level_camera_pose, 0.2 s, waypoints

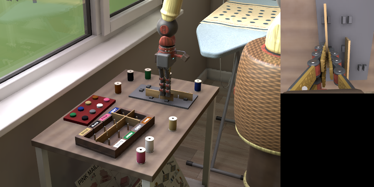R 101 750 1537, 0 100 0, 43 0 90, 3. Camera 1541, 0 44 90, 100 1 0
R525687634500600500543500590003

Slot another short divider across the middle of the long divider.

R523680630500600500544500590000
